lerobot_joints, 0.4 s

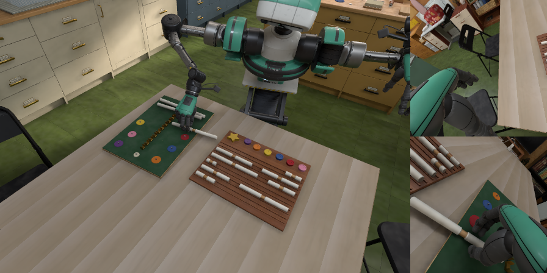R joints 66 98 -67 140 39 -55 71, 456 -319 34, 8 -2 -100, 99 -15 8, 24, tips 15 27 125, 24 66 125, 6 66 125, -10 40 66, -21 39 59. L joints 116 86 -58 119 86 -99 40, 454 366 318, 0 0 -100, -98 -18 0, 96, tips 15 12 123, 21 -106 124, 4 -106 125, -13 -107 122, -28 -104 102. Torso joints 129. Base. Camera 1214 -52 760, -69 -17 -70, -26 97 2
{"right_j1.pos": 66.1, "right_j2.pos": 98.1, "right_j3.pos": -66.8, "right_j4.pos": 139.8, "right_j5.pos": 39.5, "right_j6.pos": -54.6, "right_j7.pos": 70.8, "right_grip.pos": 25, "right_thumb_x.pos": 14.9, "right_thumb_y.pos": 27.5, "right_thumb_z.pos": 124.7, "right_index_x.pos": 23.7, "right_index_y.pos": 66.4, "right_index_z.pos": 125.1, "right_middle_x.pos": 6.4, "right_middle_y.pos": 66.1, "right_middle_z.pos": 125.2, "right_ring_x.pos": -9.7, "right_ring_y.pos": 40.0, "right_ring_z.pos": 66.0, "right_little_x.pos": -21.2, "right_little_y.pos": 39.2, "right_little_z.pos": 59.5, "left_j1.pos": 116.4, "left_j2.pos": 86.2, "left_j3.pos": -58.2, "left_j4.pos": 118.8, "left_j5.pos": 85.6, "left_j6.pos": -98.6, "left_j7.pos": 40.1, "left_grip.pos": 100, "left_thumb_x.pos": 15.1, "left_thumb_y.pos": 12.0, "left_thumb_z.pos": 123.1, "left_index_x.pos": 21.1, "left_index_y.pos": -105.7, "left_index_z.pos": 124.2, "left_middle_x.pos": 4.0, "left_middle_y.pos": -106.2, "left_middle_z.pos": 125.3, "left_ring_x.pos": -12.5, "left_ring_y.pos": -106.9, "left_ring_z.pos": 121.5, "left_little_x.pos": -28.1, "left_little_y.pos": -104.4, "left_little_z.pos": 102.2, "t1.pos": 128.6, "forward.pos": 0.0, "left.pos": 0.0, "turn_left.pos": 0.0}

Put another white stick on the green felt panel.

{"right_j1.pos": 65.7, "right_j2.pos": 97.8, "right_j3.pos": -67.3, "right_j4.pos": 139.6, "right_j5.pos": 38.5, "right_j6.pos": -54.3, "right_j7.pos": 71.4, "right_grip.pos": 25, "right_thumb_x.pos": 14.8, "right_thumb_y.pos": 27.4, "right_thumb_z.pos": 124.7, "right_index_x.pos": 23.7, "right_index_y.pos": 66.5, "right_index_z.pos": 125.1, "right_middle_x.pos": 5.9, "right_middle_y.pos": 66.1, "right_middle_z.pos": 125.1, "right_ring_x.pos": -9.7, "right_ring_y.pos": 39.9, "right_ring_z.pos": 66.1, "right_little_x.pos": -20.9, "right_little_y.pos": 39.3, "right_little_z.pos": 60.1, "left_j1.pos": 116.4, "left_j2.pos": 86.2, "left_j3.pos": -58.2, "left_j4.pos": 118.8, "left_j5.pos": 85.6, "left_j6.pos": -98.6, "left_j7.pos": 40.1, "left_grip.pos": 100, "left_thumb_x.pos": 15.1, "left_thumb_y.pos": 12.0, "left_thumb_z.pos": 123.1, "left_index_x.pos": 21.1, "left_index_y.pos": -105.7, "left_index_z.pos": 124.2, "left_middle_x.pos": 4.0, "left_middle_y.pos": -106.2, "left_middle_z.pos": 125.3, "left_ring_x.pos": -12.5, "left_ring_y.pos": -106.9, "left_ring_z.pos": 121.5, "left_little_x.pos": -28.1, "left_little_y.pos": -104.4, "left_little_z.pos": 102.2, "t1.pos": 128.6, "forward.pos": -0.1, "left.pos": 0.0, "turn_left.pos": 0.0}
